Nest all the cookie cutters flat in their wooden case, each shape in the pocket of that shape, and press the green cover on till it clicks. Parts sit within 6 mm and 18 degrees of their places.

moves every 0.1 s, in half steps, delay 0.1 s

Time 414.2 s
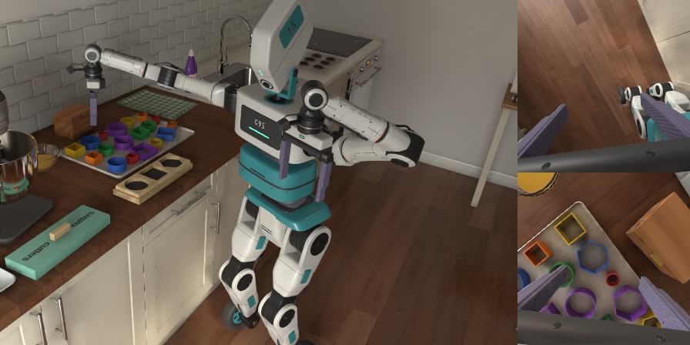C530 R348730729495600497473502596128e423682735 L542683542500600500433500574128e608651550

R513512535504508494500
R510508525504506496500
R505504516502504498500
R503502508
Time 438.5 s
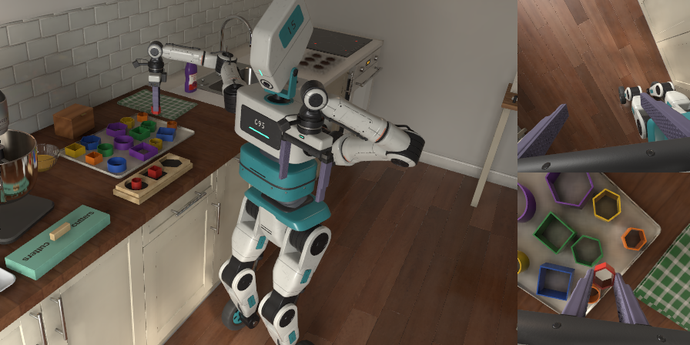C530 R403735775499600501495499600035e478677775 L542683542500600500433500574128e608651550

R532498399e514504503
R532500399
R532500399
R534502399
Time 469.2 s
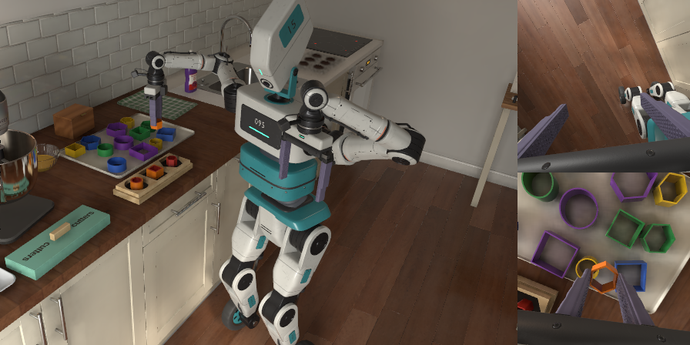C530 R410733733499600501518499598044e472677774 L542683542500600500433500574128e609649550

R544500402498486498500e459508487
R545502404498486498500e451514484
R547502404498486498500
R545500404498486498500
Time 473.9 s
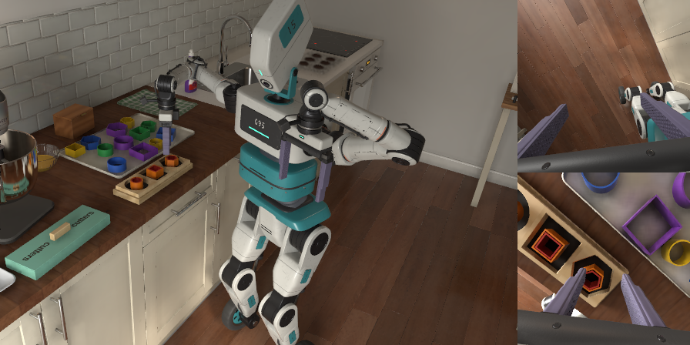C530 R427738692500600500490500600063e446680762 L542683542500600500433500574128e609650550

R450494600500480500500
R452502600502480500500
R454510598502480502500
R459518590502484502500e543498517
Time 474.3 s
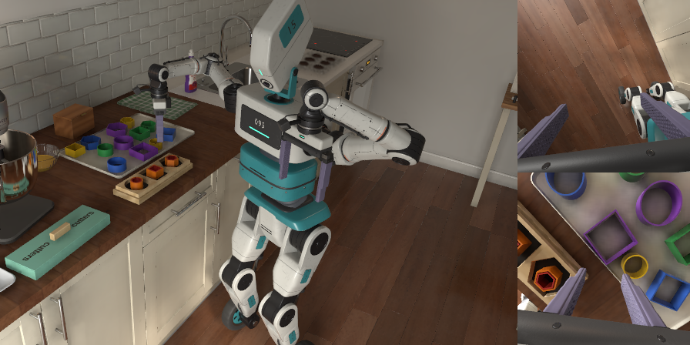C530 R416738713501600499476501597063e462678770 L542683542500600500433500574128e609650550

R469528569502488502500
R481532542502492502500
R491526519502496500500
R498516504
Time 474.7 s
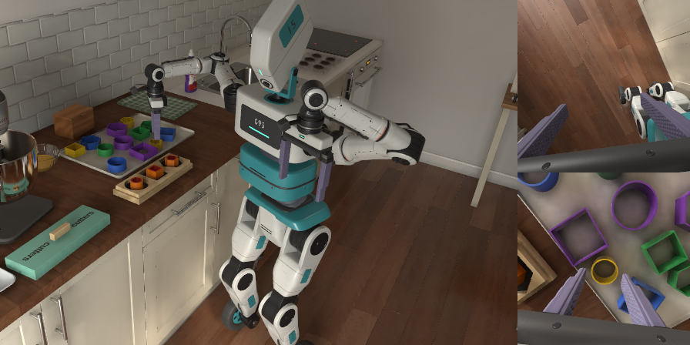C530 R410743726500600500468500595063e469677773 L542683542500600500433500574128e609650550

hold
hold
hold
R500488500
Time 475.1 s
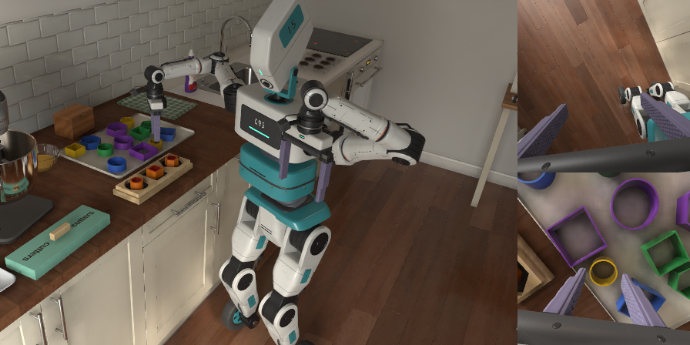C530 R410745726500600500468500595063e469677773 L542683542500600500433500574128e609650550

R500470500
R500450500
R500436500
R500434498
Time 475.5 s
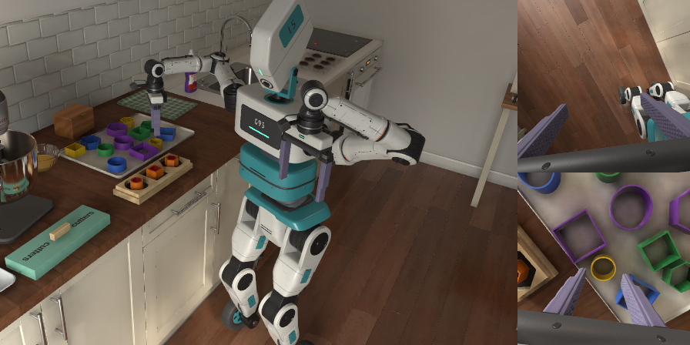C530 R410737726500600500468500595063e469677773 L542683542500600500433500574128e609650550

R500440498
R500458500e496490498
R500478500500500500500e500484498
R500492500
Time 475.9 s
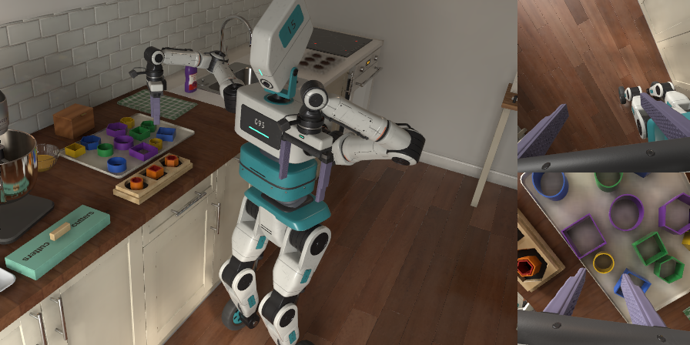C530 R410725726500600500468500595063e467675772 L542683542500600500433500574128e609650550

hold
hold
R500508500
R500518500
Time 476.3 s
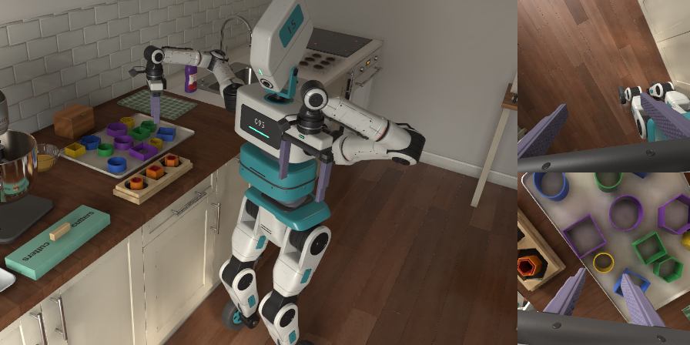C530 R410725726500600500468500595063e467674772 L542683542500600500433500574128e609649550

R500532502
R500544500
R500556500
R498566500
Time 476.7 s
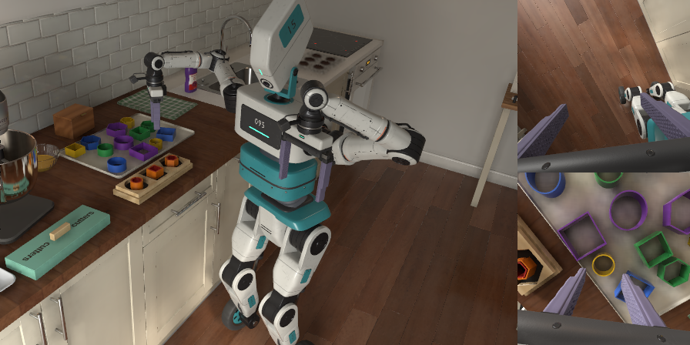C530 R410733726500600500468500595063e468674772 L542683542500600500433500574128e609650550

R500568500
R500562500e500504500
R500550500e498508500
R500540498
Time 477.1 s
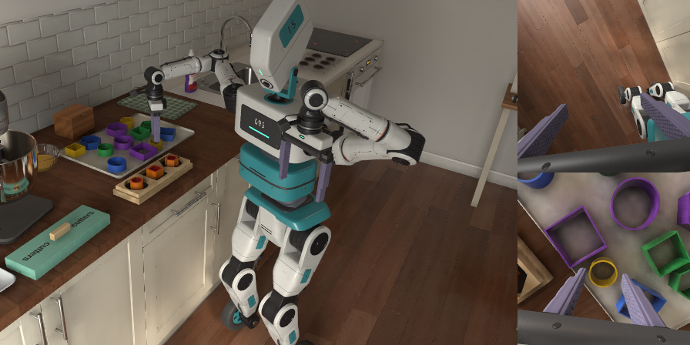C530 R410747726501600500468500595063e469674772 L542683542500600500433500574128e609650550

R500526500
R500514500
hold
R500502500
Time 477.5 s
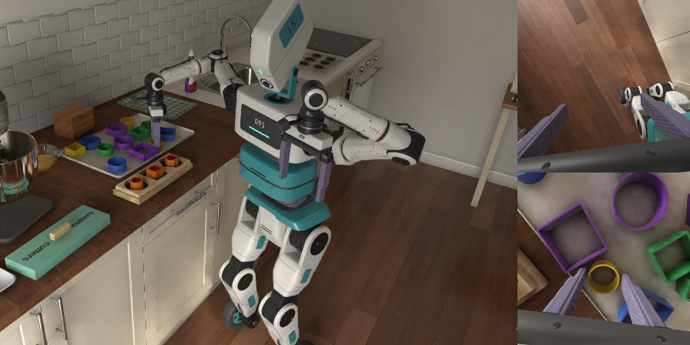C530 R410752726500600500468500595063e468674772 L542683542500600500433500574128e609650550

hold
hold
R500500500500500500484
hold
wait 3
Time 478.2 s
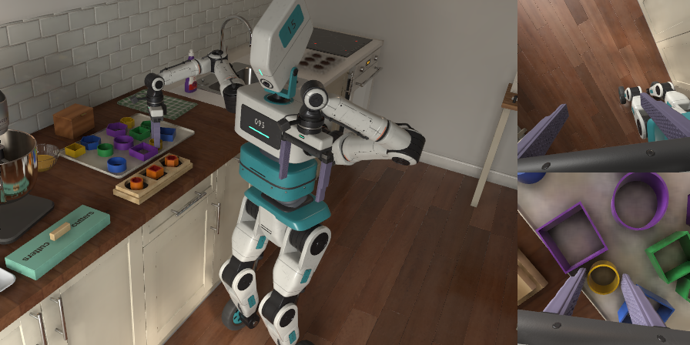C530 R410752726500600500468500595054e468674772 L542683542500600500433500574128e609650550

hold
R500498500
R500486500500500500492
R500470500
R500448496500502500500
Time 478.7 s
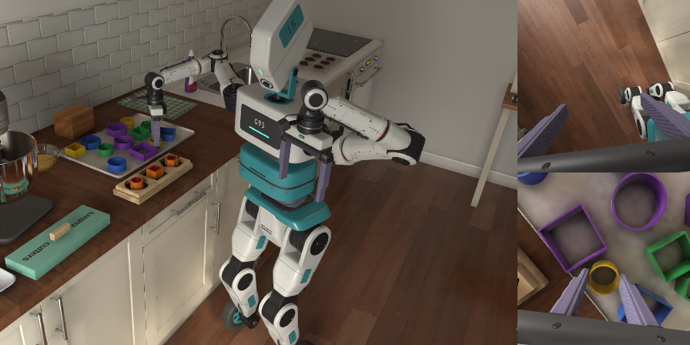C530 R410750726500600500468500595052e468674772 L542683542500600500433500574128e609650550

R501434486500506500500
R501434458500514500500
R498444426500520498500
R499464406500526498500
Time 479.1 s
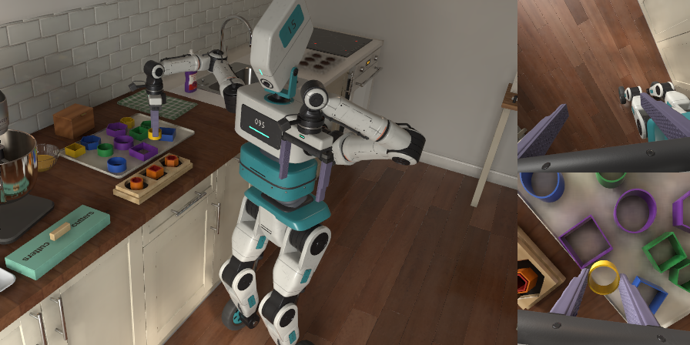C530 R410737720499600500475500597052e466674772 L542683542500600500433500574128e609650550

R498484396500528500500
R499496392500528500500
R499500392498530500500
R497500392498530500500
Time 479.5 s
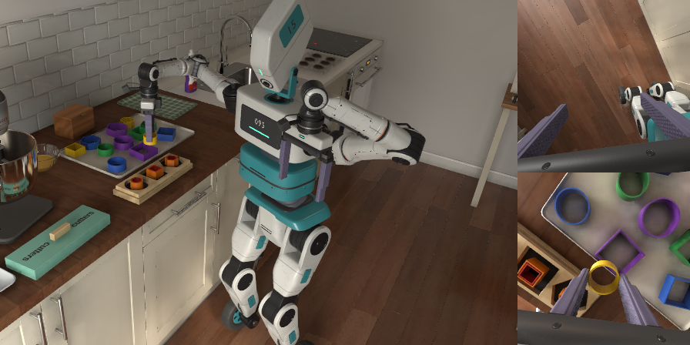C530 R410733697500600501496499600052e448678763 L542683542500600500433500574128e609650550

R497500392498530500500
R497500392500532500500
R499500392500532500500e430524405
R499500392498530500500e442516402
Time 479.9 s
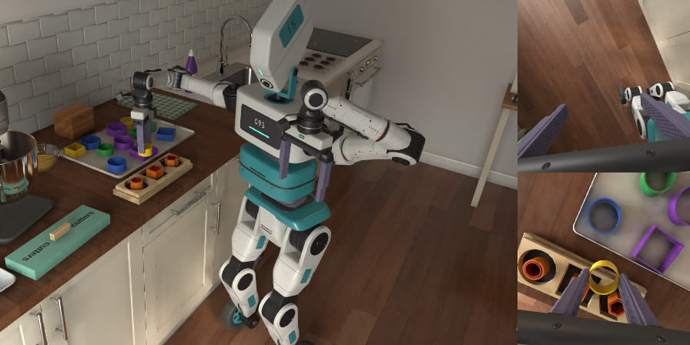C530 R409733673501600501520499598052e429686745 L542683542500600500433500574128e609650550

R498500394498528502500e452516399
R500502396498526500500e462510405
R498506398498524500500e471494410
R499514416498518502500
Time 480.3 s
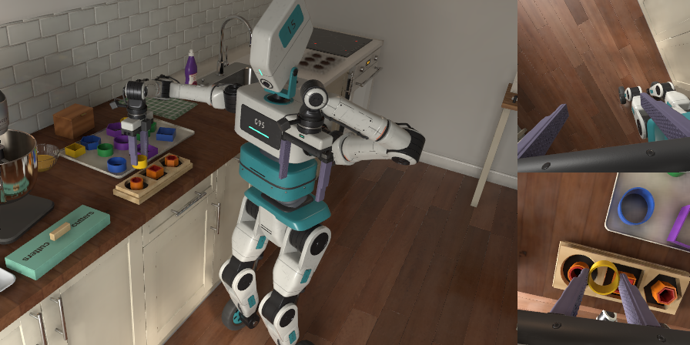C530 R409733650501600501539499592052e418690723 L542683542500600500433500574128e609649550

R499520438498512502500
R499520468498506500500
R499518490
R500510498
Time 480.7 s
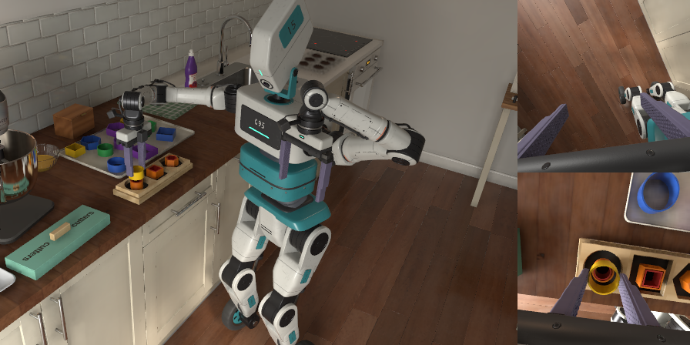C530 R409737639500600500547500588052e415690711 L542683542500600500433500574128e609650550

hold
hold
hold
R500504500
R500510500
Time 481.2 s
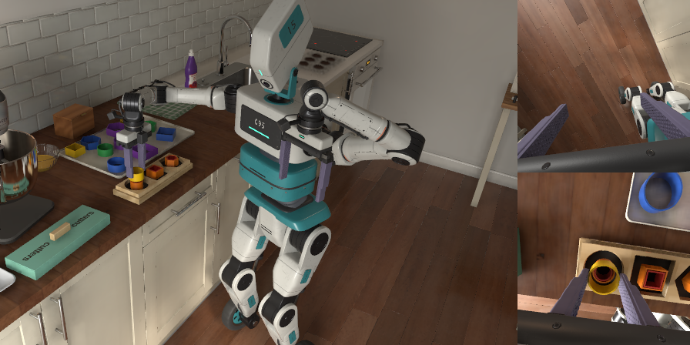C530 R409738639500600500546500589052e415691711 L542683542500600500433500574128e609650550

R500512500
R500512500
R500512500
R500512500
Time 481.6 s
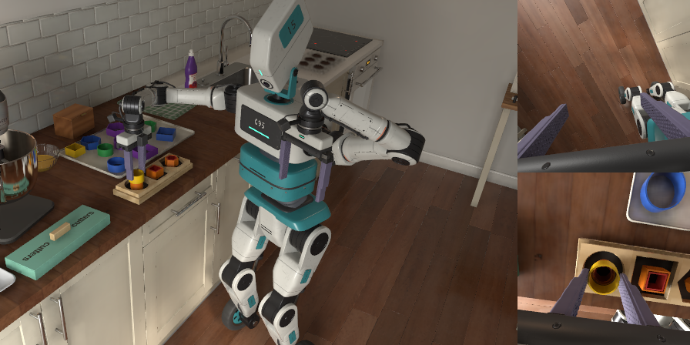C530 R409741639500600500546500589052e415691711 L542683542500600500433500574128e609650550

R500510500
R500510500
R500512500
R500512500
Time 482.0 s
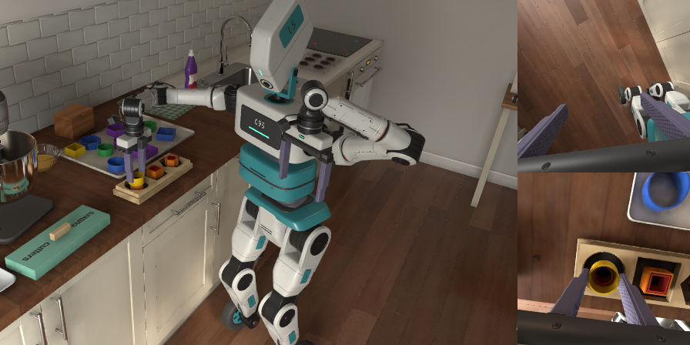C530 R409743639500600500546500589052e415692711 L542683542500600500433500574128e609650550

R500510500
R500510500
R500512500
R500512500
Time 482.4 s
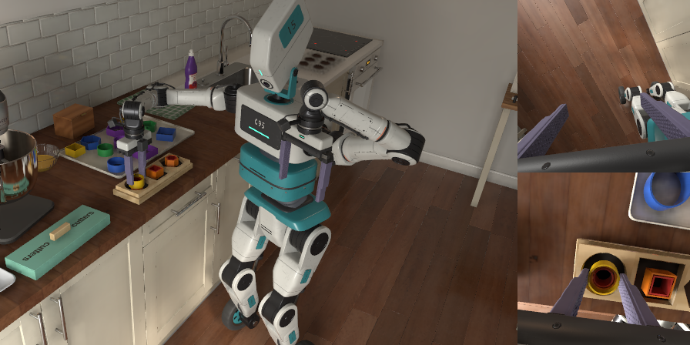C530 R409746638500600500546500589052e416693712 L542683542500600500433500574128e609650550

R500512500
R500508500
R500504500
hold
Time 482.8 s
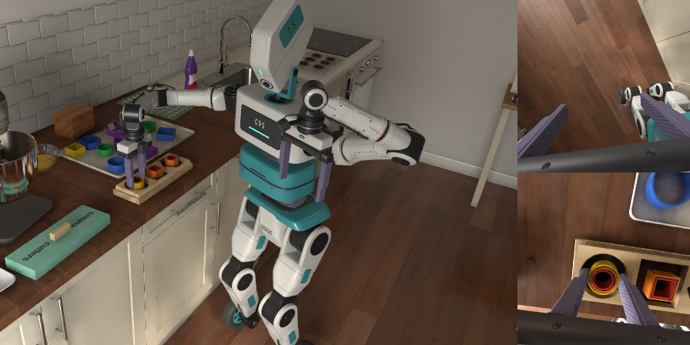C530 R409748639500600500546500589052e416694712 L542683542500600500433500574128e609650550

hold
R500500500500500500510
hold
hold
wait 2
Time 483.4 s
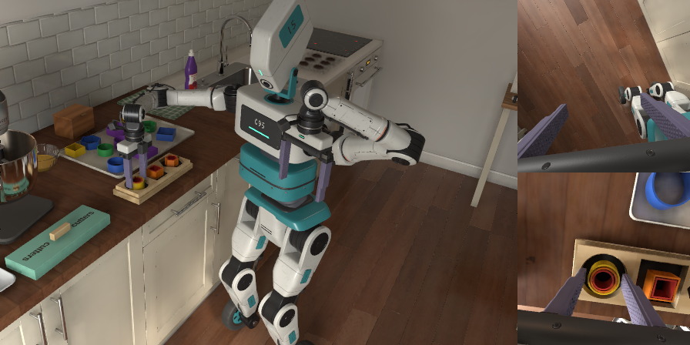C530 R409748639500600500546500589062e416694712 L542683542500600500433500574128e609650550

hold
R500494500
R500480500
R492466507
R475456520500502502500
R453460538502502504500
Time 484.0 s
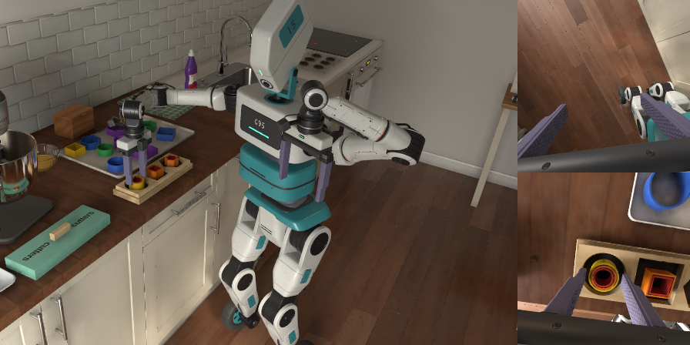C530 R408744639500600500546500589062e416693712 L542683542500600500433500574128e609650550

R430472556504502506500
R417486567504502506500
R413494569502500506500
R413498569503500508500e509490533
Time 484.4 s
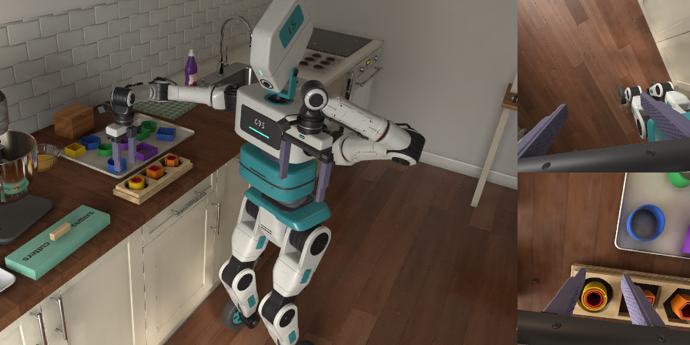C530 R394737650497600502548500588062e417690718 L542683542500600500433500574128e609650550

R413500569505502508500e508486529
R413498571505502508500
R413500571505502510500
R413500569505502510500
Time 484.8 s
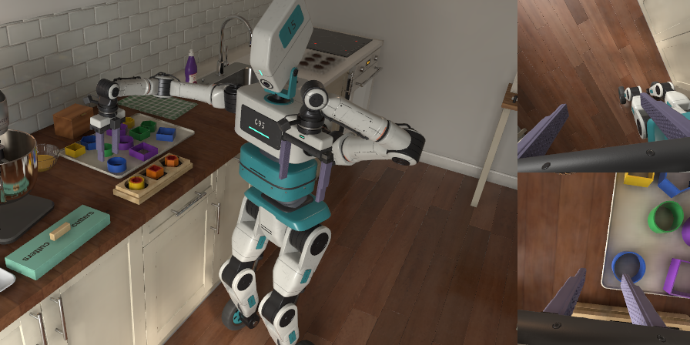C530 R375737666492600504548500587062e419688725 L542683542500600500433500574128e609650550

R413500569505502508500
R413500569505502508500
R413500569505502508500
R413502569505502510500
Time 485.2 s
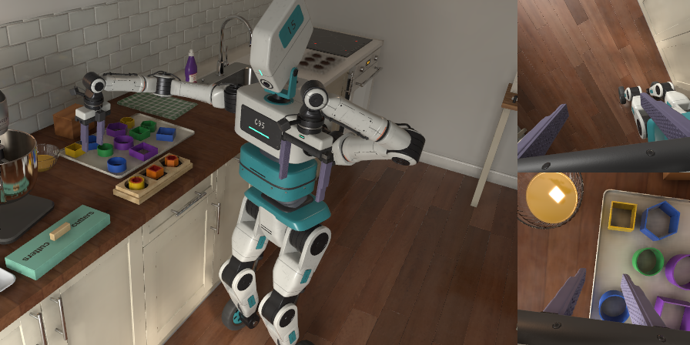C530 R357737681487599508550500587062e419687726 L542683542500600500433500574128e609650550

R413508567
R422516558503500508500
R441526543503500508500
R462530527
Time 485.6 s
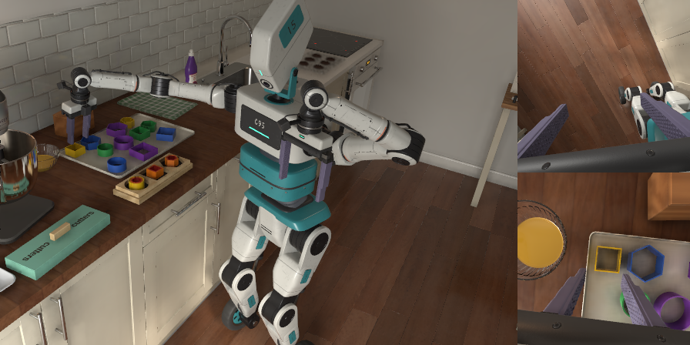C530 R339739696484598510551500586062e417686720 L542683542500600500433500574128e609650550

R483526509
R494516500e498498500
hold
hold
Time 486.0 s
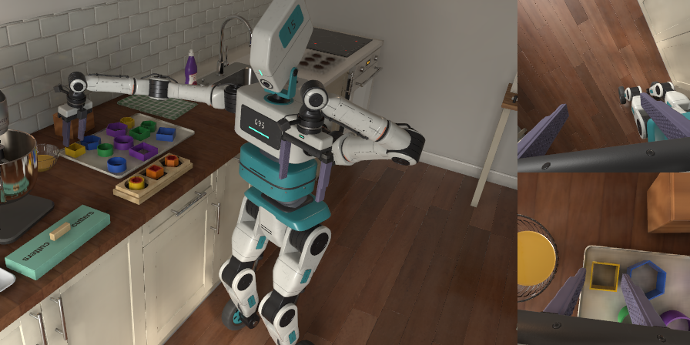C530 R334744699482598511550500586062e416687718 L542683542500600500433500574128e609650550

hold
R500502500
hold
hold
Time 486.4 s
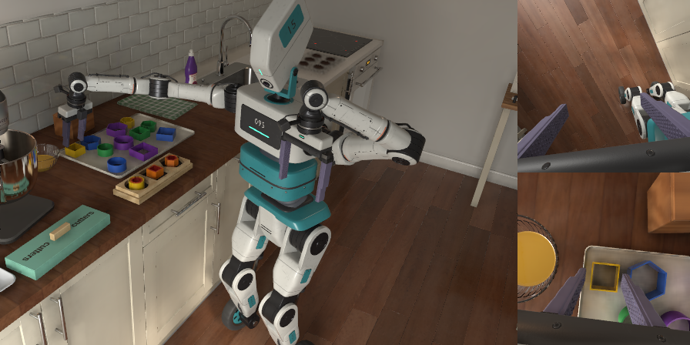C530 R334744699481598511551500586062e416687718 L542683542500600500433500574128e609650550

R504506500502498500500
R508514501502494500500
R506526504500494500500
R502534502
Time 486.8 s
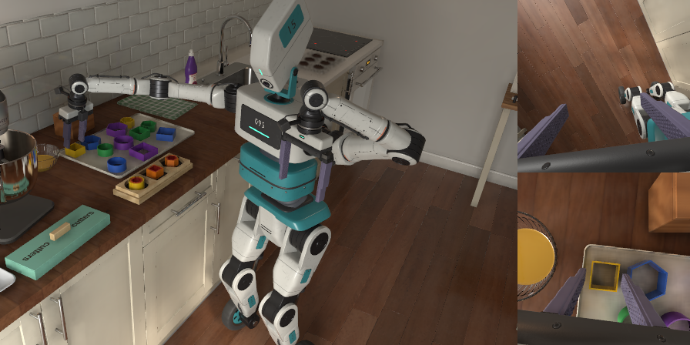C530 R335746699481598511549499587062e417688720 L542683542500600500433500574128e609650550

R500528498
R500516500
R500506500
hold
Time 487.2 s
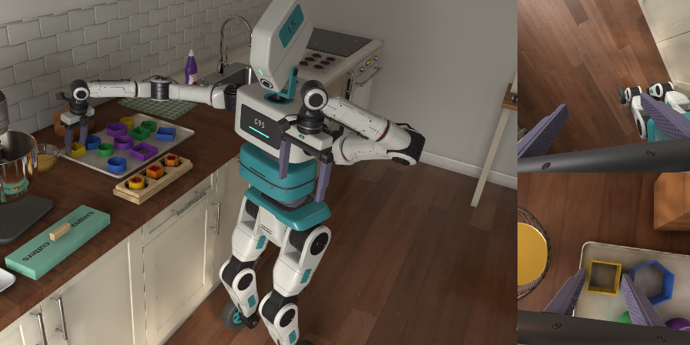C530 R335752700481598511548500588062e417690721 L542683542500600500433500574128e609650550

hold
R500500500500498500484
hold
R500500500500500500500
hold
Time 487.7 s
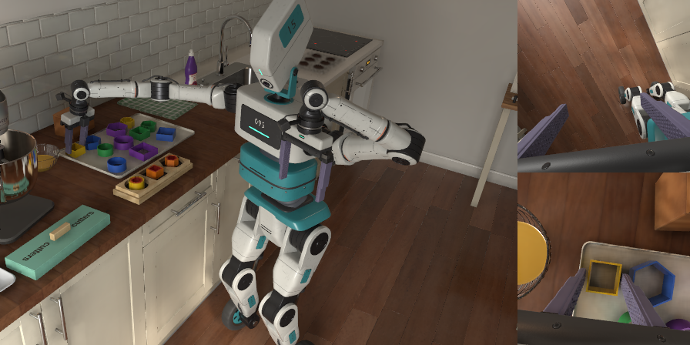C530 R335752700481598510547500588062e417690721 L542683542500600500433500574128e609650550

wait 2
R500498500
R500486500500500500492
R500472500
R504450500
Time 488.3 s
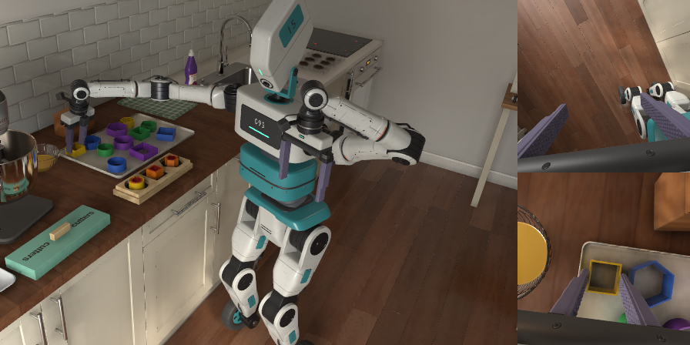C530 R335751700481598510547500588053e417690721 L542683542500600500433500574128e609650550

R512436495
R535434485
R562440473
R582460465
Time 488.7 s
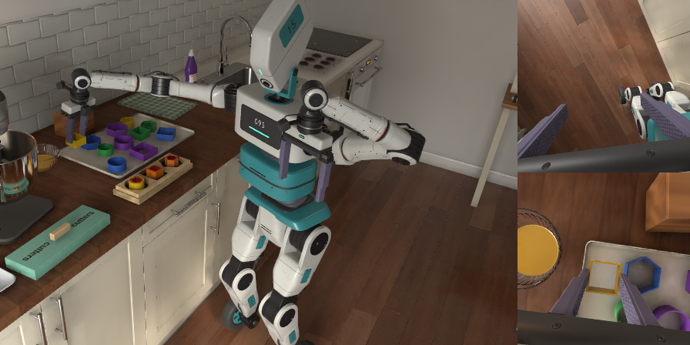C530 R338738698480598510547500588053e418686724 L542683542500600500433500574128e609649550

R591482461
R595496458
R597500456e515496533
R597502456
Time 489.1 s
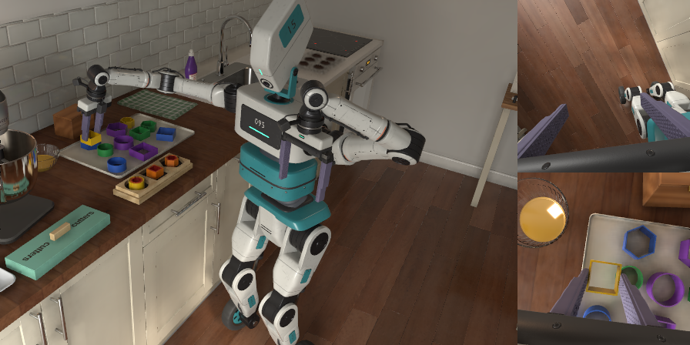C530 R357732690479597511547500588053e422686734 L542683542500600500433500574128e609649550

R597502458
R597502458
R597502456
R597502456
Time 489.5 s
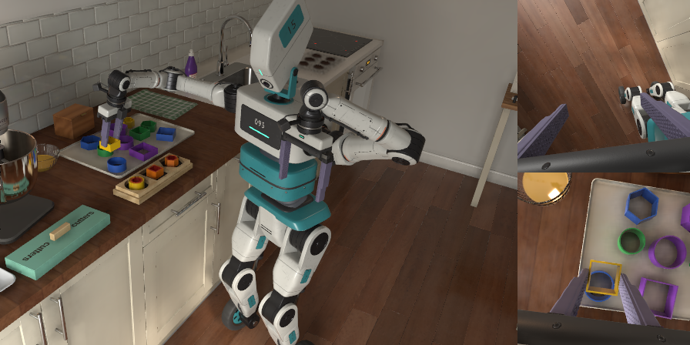C530 R378732681480597511547500588053e425686738 L542683542500600500433500574128e609650550

R597502456
R597502456
R597504456
R597504456e481496467
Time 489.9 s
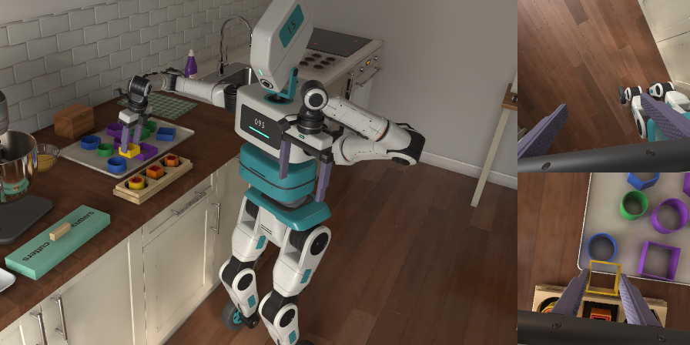C530 R398732671480597510547501588053e423686736 L542683542500600500433500574128e609650550

R593508459
R576514466e483492465
R556522476e490494471
R531522486
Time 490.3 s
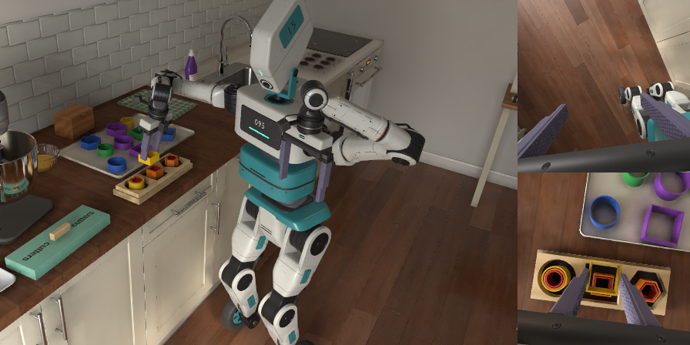C530 R417734663480597511547500588053e420686728 L542683542500600500433500574128e609650550

R512518495
R502510500
hold
R500500500500498500500
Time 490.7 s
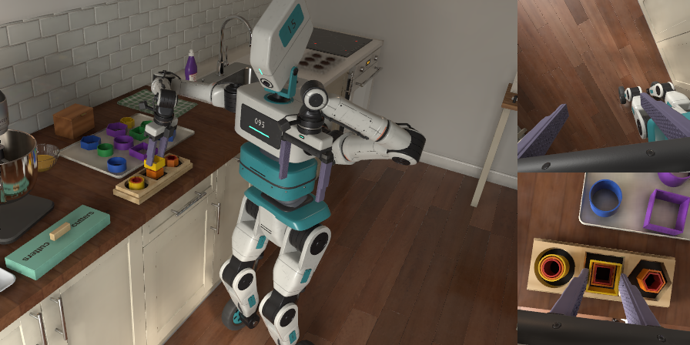C530 R421738661481598510547500588053e419686727 L542683542500600500433500574128e609649550

hold
hold
hold
R500504500
R500510498
